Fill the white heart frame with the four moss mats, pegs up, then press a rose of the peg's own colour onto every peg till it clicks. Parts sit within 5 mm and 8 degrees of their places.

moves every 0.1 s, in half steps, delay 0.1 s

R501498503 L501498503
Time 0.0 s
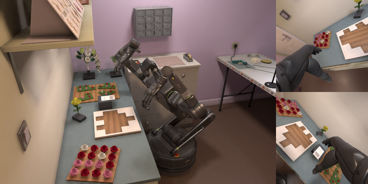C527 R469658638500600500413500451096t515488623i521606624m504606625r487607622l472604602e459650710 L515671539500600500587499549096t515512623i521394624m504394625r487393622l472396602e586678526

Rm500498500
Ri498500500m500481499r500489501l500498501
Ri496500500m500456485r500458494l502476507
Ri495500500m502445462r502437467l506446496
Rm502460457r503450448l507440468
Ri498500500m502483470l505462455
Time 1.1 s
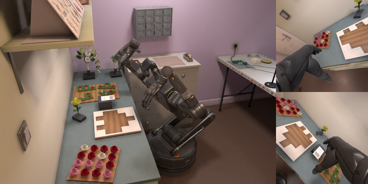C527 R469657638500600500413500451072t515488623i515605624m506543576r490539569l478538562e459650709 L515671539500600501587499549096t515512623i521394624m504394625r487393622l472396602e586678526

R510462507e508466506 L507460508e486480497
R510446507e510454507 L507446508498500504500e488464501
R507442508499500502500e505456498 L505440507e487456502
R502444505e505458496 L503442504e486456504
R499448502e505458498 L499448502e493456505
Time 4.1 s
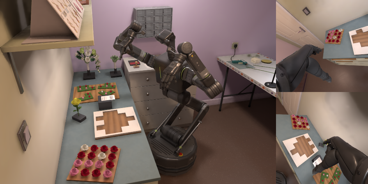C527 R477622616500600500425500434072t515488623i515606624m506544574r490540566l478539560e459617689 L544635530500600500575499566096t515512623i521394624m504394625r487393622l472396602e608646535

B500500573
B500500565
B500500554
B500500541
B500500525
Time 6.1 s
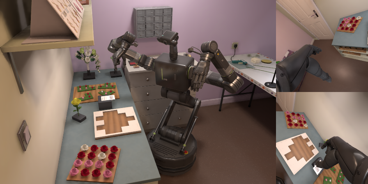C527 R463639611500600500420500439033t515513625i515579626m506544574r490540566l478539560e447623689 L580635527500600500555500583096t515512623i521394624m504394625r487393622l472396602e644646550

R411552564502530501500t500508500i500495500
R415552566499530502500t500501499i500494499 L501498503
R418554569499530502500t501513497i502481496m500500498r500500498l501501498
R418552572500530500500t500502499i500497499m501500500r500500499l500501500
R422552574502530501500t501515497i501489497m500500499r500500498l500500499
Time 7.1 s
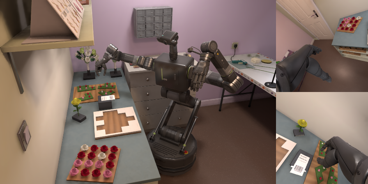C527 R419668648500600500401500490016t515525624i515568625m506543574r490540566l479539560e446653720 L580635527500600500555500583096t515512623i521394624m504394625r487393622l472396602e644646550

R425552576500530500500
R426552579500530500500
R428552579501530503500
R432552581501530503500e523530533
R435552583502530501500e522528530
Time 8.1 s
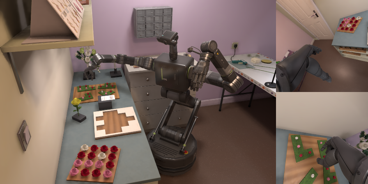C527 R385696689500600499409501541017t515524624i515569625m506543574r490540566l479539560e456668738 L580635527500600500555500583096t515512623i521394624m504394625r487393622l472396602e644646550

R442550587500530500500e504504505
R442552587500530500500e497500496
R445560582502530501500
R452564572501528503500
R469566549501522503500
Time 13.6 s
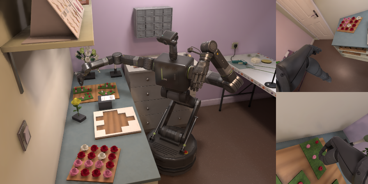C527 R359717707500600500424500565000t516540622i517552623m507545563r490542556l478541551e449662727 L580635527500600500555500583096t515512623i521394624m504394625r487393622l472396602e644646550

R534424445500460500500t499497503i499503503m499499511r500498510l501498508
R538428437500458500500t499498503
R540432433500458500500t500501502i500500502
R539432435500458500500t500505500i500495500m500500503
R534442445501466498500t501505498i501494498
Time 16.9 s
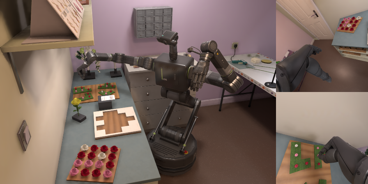C527 R370691687500600501402500520000t515539625i517550625m506543574r490540565l479539559e452663732 L580635527500600500555500583096t515512623i521394624m504394625r487393622l472396602e644646550

R473498551500524500500t500485500i498521502m500500501r500500501
R462498571499532502500t500486500i498519500
R458510578499536502500i499511498
R459528573499538502500
R474556549500538500500
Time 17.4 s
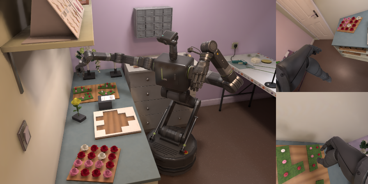C527 R364691698500600500407500537016t514525625i515569627m506543575r490540566l479539559e451662731 L580635527500600500555500583096t515512623i521394624m504394625r487393622l472396602e644646550

R490580524500538500500t501500500
R500594504502532501500
R503596499502524501500t500501500
R503582499499514502500
R503566499
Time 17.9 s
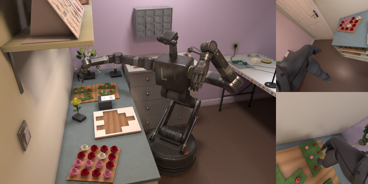C527 R359712706500600500423500564019t515523624i515571626m506543575r490540566l479539559e449662727 L580635527500600500555500583096t515512623i521394624m504394625r487393622l472396602e644646550

R503536499
hold
hold
R502496501
hold
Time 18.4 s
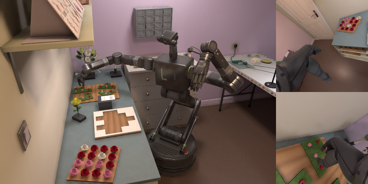C527 R359721706500600500425500566018t515524624i515571626m506543575r490540566l479539559e449662727 L580635527500600500555500583096t515512623i521394624m504394625r487393622l472396602e644646550

R502502501
R500516500
R500528500
R501536498
R503534499t500505500i500496500
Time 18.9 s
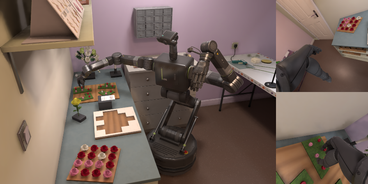C527 R359725706500600500425500566018t515524624i515571626m506543575r490540566l479539559e448662726 L580635527500600500555500583096t515512623i521394624m504394625r487393622l472396602e644646550

R503526499i500495500
R502516501t500505500i500495500
Rt500504500i500495500
Rt500504500i500495500
Rt500504500i500495500
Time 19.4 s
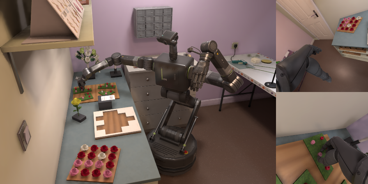C527 R359731706500600500425500566009t515530624i515565626m506543574r490540566l479539559e447663724 L580635527500600500555500583096t515512623i521394624m504394625r487393622l472396602e644646550

Rt500504500i500495500
Rt500505500i501494500
Rt500502499i500496499
R503496499t500507497i501493497m500500498r500500498l500500499
R503486499t501510496i502489495m500500497r500500497l501500497
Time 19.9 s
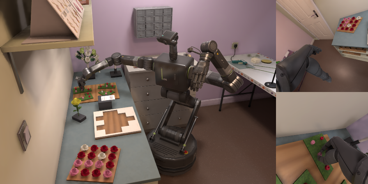C527 R359731706500600500425500566004t515533625i515561626m506543574r490540566l479539559e447663724 L580635527500600500555500583096t515512623i521394624m504394625r487393622l472396602e644646550

R503468499t501511497i502490497m500500497r500500497
R503438499500496500500m500500497r500500497l501501497
R504414497501490498500i501490497m500500497r500500497
R511402488500478500500i501492497m500500497r500500497l500500498
R519408474500468500500m500500497r500500497l500500498
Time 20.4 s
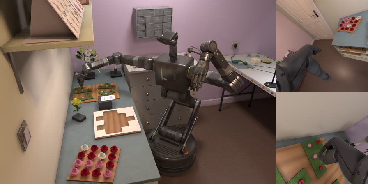C527 R359718706500600500422500563000t516541622i517552623m506544570r490540561l479540555e449662727 L580635527500600500555500583096t515512623i521394624m504394625r487393622l472396602e644646550

R528416456500460500500t499497502i499503502m500500505r500500505l500499505
R535426444500458500500t499499502i499502502
R538428437500458500500t500500502i500500502e509508514
R539430435500460500500t500504500i500497500l500500501e504506505
R533442447500468500500t500502499i500498499e502504501
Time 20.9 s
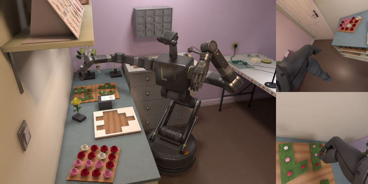C527 R365700695500600500407500536000t515539625i516554626m506544574r490540566l479539560e452663733 L580635527500600500555500583096t515512623i521394624m504394625r487393622l472396602e643646550

R519466469500482500500t501507498i501493498m500500499r500500499l500500499e502500501
Rt501511496i502490496m500500497r500500497l501500497e500500500
Rt501505499i501495499
R502498501t500504499i500496499m500500497
R497496510500504500500t500501499i500499499m500500499
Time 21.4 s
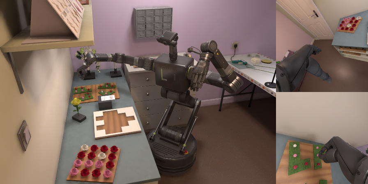C527 R369693688500600500403500522000t515541624i517552626m506544571r490540563l479539557e452663733 L580635527500600500555500583096t515512623i521394624m504394625r487393622l472396602e643646549

R490496524500512500500t500493500i499507500m500500501r500500501l500500501
R476496544500522500500t500485500i498515500m500500503r500500502l500500502
R466498559500532500500t500485500i498516500m500500503
R462510566500536500500i499511500r500500502l500500502
R466526563499538502500m500500501
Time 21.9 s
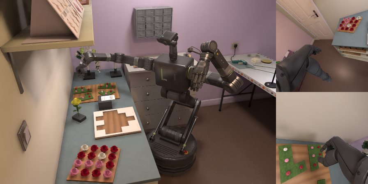C527 R364693698501600500408501538013t515527624i515567625m506544574r490540565l479539559e452663731 L580635527500600500555500583096t515512623i521394624m504394625r487393622l472396602e643647549

R475548546501538503500
R490566524502538501500
R499580506500532500500
R503588499500526500500
R502580501500516500500
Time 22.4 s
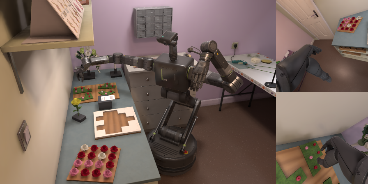C527 R360709706500600500424500564017t515525624i515569625m506544574r490540566l479539560e449662728 L580635527500600500555500583096t515512623i521394624m504394625r487393622l472396602e643647549

R503562499
R503536499
hold
R502500501
hold
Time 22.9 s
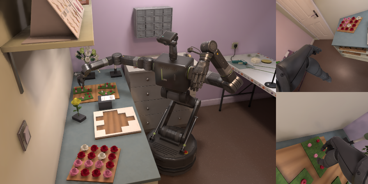C527 R359721705500600500427501568017t515525624i515569625m506544574r490540566l479539560e448663726 L580635527500600500555500583096t515512623i521394624m504394625r487393622l472396602e643647549

hold
hold
R502510501501500503500
R502526501
R502536501
R503534499t500502500i500497500
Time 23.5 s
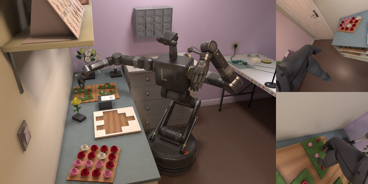C527 R359725706499600500427500568017t515525624i515569625m506544574r490540566l479539560e448663725 L580635527500600500555500583096t515512623i521394624m504394625r487393622l472396602e643647549

R503528499t500504500i500495500
R503520499i500495500
R503508499t500504500i500495500
Ri500495500
Rt500503500i501495500
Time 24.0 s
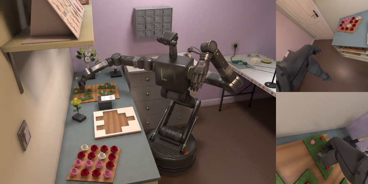C527 R359731706500600500427500568010t515529624i515564626m506544574r490540566l479539560e447664724 L580635527500600500555500583096t515512623i521394624m504394625r487393622l472396602e643647549

Rt500503500
Rt500503501i500500499
Rt500499500i500499499
Rt500503499i500494499m500500499r500501499l500500499
R502488501t501508498i502490498m500500497r500500497l500500497
R503474499t501509497i502489497l501500497
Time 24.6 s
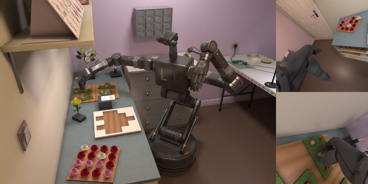C527 R359731706499600500427500568006t515531624i516560625m506544574r490540566l479539559e447664724 L580635527500600500555500583096t515512623i521394624m504394625r487393622l472396602e643647549

R503448499500496500500m500500497r500500497
R503422499500492500500t500503499i500497499m500500497r500500497l501501498
R506406492500482500500m500500497r500500497l500500498
R517404477500472500500t500503500i500498500m500500497r500500497l500500498
R526414460500462500500t499498502i499503503m500499505r499500505l500499504
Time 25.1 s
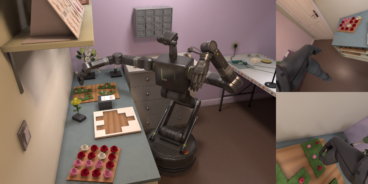C527 R360717705499600500423500563000t516538622i517551623m506544569r491540561l479540555e449663728 L580635527500600500555500583096t515512623i521394624m504394625r487393622l472396602e643647549

R533422447500460500500t499500502i499502502
R537430440500460500500t500501501i500499501m500500505l500500504
R537434440500462500500t500504501e504504509
R525456461500474500500t500505500e502506505
Rt500502499i500497499e499504502
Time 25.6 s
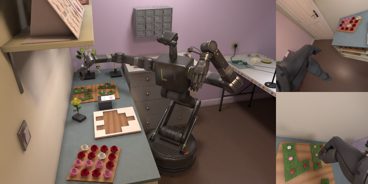C527 R368697691499600500405499532000t515539625i516552626m506543574r490540566l479539559e452663733 L580635527500600500555500583096t515512623i521394624m504394625r487393622l472396602e643647549

Rt500506498i501492498m500500499r500501499l500500499
Ri501494498m500500497r500501497l500500498
Rr500500497l501500497
R500496504500502500500t501505498i501497499l501500498
R494496515500508500500t501498499i500505501m500499500r500500501l501500500 L503498499
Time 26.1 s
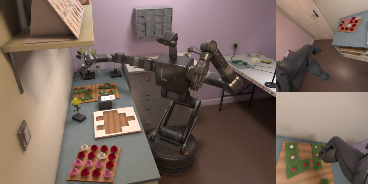C527 R368696691499600500405499530000t515539625i517550625m506544571r490540563l479539557e452663733 L580635527500600500555500583096t515512623i521394624m504394625r487393622l472396602e643647549

R486496531500518500500t500490500i498515502m500500502r500500502l500500502
R477498547500528500500t500486500i498519501m500500503
R470504556500534500500i498520501r500500502l500500502
R471518555500536500500i499512499
R476536544500536500500i499504499
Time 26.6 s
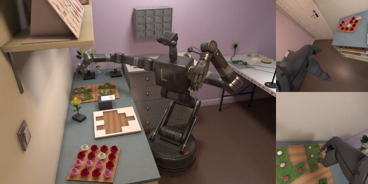C527 R363697701500600500413500549015t515525625i515568627m506543574r490540565l479539559e451663731 L580635527500600500555500583096t515512623i521394624m504394625r487393622l472396602e643647549

R489554526500538500500i500499499
R496566512502536501500
R502576501502530501500
R502574501500520500500
R502566501500510500500
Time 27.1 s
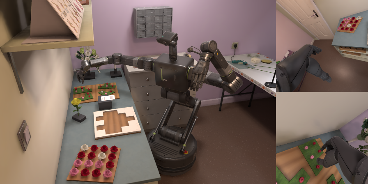C527 R360713705500600500431500572017t515524625i515569626m506543574r490540566l479539560e448663726 L580635527500600500555500583096t515512623i521394624m504394625r487393622l472396602e643647549

R504546502500504500500
R504522500
hold
hold
hold
R501510498
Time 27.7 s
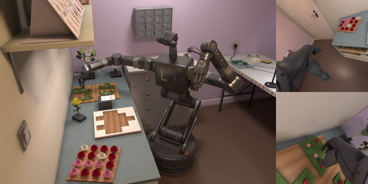C527 R360722705500600500433500574017t515524625i515569626m506543574r490540566l479539560e447664724 L580635527500600500555500583096t515512623i521394624m504394625r487393622l472396602e643647549

R499526497
R499536497
R500536500t500504500i500496500
R502528501t500506500i500494500
R504520502i500494500
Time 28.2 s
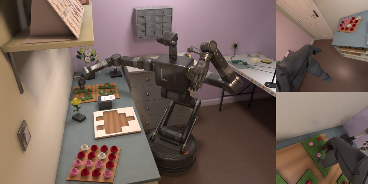C527 R360727705500600500433500574017t515524625i515569626m506543574r490540566l479539560e446665722 L580635527500600500555500583096t515512623i521394624m504394625r487393622l472396602e643647549

Rt500505500i500493500
R503500499t500505500i501493500
Rt500505500i500497500
Rt500501499i500496499
Rt500506498i501492497m500500499r500500499l500500499
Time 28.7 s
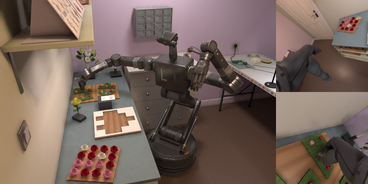C527 R360731705500600500433500574005t515532625i515560626m506543574r490540566l479539560e446665722 L580635527500600500555500583096t515512623i521394624m504394625r487393622l472396602e643647549

Rt501510497i502488496m500500497r500500497l501500497
Rt501513496i502488496
R502492501m500500497r500500497l501501497
R502484501m500500497r500500497l501500497
R502478501i502488496m500500497l500500498
R503476499t501511497m500500497r500500497l500500498
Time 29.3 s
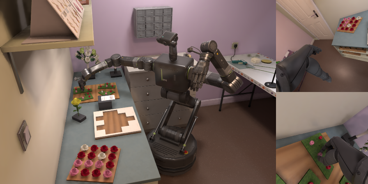C527 R360731705500600500433500574004t515532624i516559626m506544570r490540562l479540556e446665722 L580635527500600500555500583096t515512623i521394624m504394625r487393622l472396602e643647549

R503480499
Rm500500497r500501497l500501498
R502494501
Rm500500497r500501498l500501498
hold
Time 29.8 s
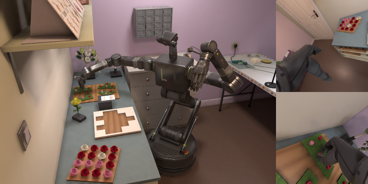C527 R360727705500600500433500574004t515532624i516559626m507544566r490541558l478540553e446665723 L580635527500600500555500583096t515512623i521394624m504394625r487393622l472396602e643647549

R502494501m500501498r500501499l500501499
R504482502
R504466502
R504440497499494502500m500500499r499501499
R506420492499486502500
R514410478500474500500
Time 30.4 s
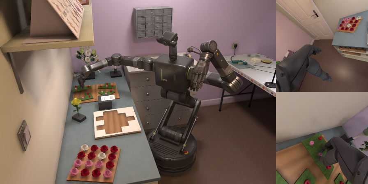C527 R360722705500600500432500573004t515532624i516559626m507545563r490542556l478541551e447664724 L580635527500600500555500583096t515512623i521394624m504394625r487393622l472396602e643647549

R524414463502464501500
R532420449500460500500
R537428443500460500500
R537430438500460500500
R540430438500458500500
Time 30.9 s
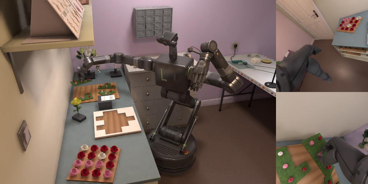C527 R365702695500600500414500551004t515532624i516559626m507545563r490542556l478541551e451662730 L580635527500600500555500583096t515512623i521394624m504394625r487393622l472396602e643647549

R540430438500458500500
R540432438500460500500
R539432435500460500500
R541436431498458499500
R545446429500458500500
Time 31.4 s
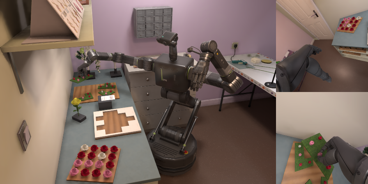C527 R375685680499600500402499518004t515532624i516559626m507545563r490542556l478541551e451662730 L580635527500600500555500583096t515512623i521394624m504394625r487393622l472396602e643647549

R547454425500460500500
R549462422500460500500
R550472420500460500500
R552482416500460500500
R552490416498460499500
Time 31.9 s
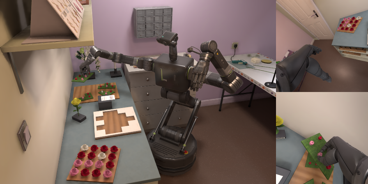C527 R386675660499600500402499482004t515532624i516559626m507545563r490542556l478541551e448660725 L580635527500600500555500583096t515512623i521394624m504394625r487393622l472396602e643647549

R552494416498460499500e490488476 Le501500498
R551496418500460500500e488486476 Le501500498
R553496417500458500500e487486470 Le501500498
R554498416500458500500e483494464
R552496415498458499500e482490461
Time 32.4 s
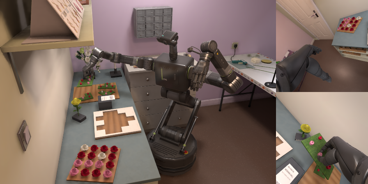C527 R398674639500600501414500449004t515532624i516559626m507545563r490542556l478541551e445658719 L580635527500600500555500583096t515512623i521394624m504394625r487393622l472396602e643647549

R552496416498460499500
R551494418498460499500
R553496417500460500500
R552498416500460500500
R552498416499460502500
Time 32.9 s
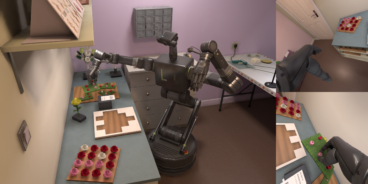C527 R410674618500600500437500422004t515532624i516559626m507545563r490542556l478541551e441656707 L580635527500600500555500583096t515512623i521394624m504394625r487393622l472396602e642647549

R552498416497460501500e490488442
R553496417498458499500e492486434
R551496418500460500500e495490434
R551500418500460500500e497494426
R551510418497460501500e499498429
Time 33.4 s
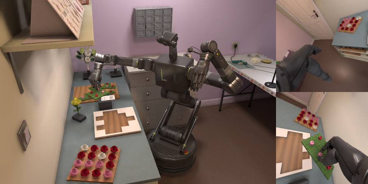C527 R422674598500600500465500406004t515532624i516559626m507545563r490542556l478541551e438653692 L580635527500600500555500583096t515512623i521394624m504394625r487393622l472396602e642647549

R549520422498460499500
R545536429500460500500
R542550434500460500500
R535566444497460501500
R529576454497460501500
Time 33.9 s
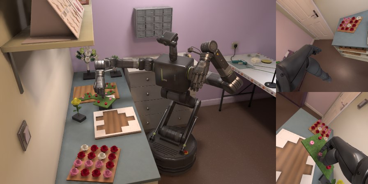C527 R434681576500600501503501400004t515532624i516559626m507545563r490542556l478541551e439655674 L580635527500600500555500583096t515512623i521394624m504394625r487393622l472396602e643647549

R522584467500460500500
R521586470500460500500e509540457
R517588473498460499500e511540458
R515592476498458499500e515542456
R512594482500458500500
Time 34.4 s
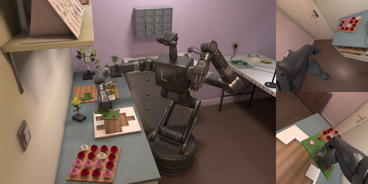C527 R440702567500600500538500407004t515532624i516559626m507545563r490542556l478541551e440665663 L580635527500600500555500583096t515512623i521394624m504394625r487393622l472396602e643647549

R508590489499462502500
R505578496499474502500
R502560501t502512497r500501500
R501532503
R501510503498500499500
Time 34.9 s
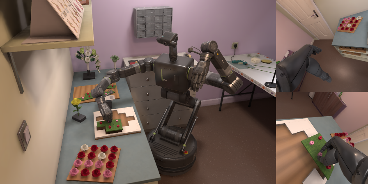C527 R442724563499600500560500420004t515532624i516559626m507545563r490542556l478541551e444675655 L580635526500600500555500583096t515512623i521394624m504394625r487393622l472396602e643647549

hold
hold
R501498503
hold
R499498502500498500500
R495500502498498499500
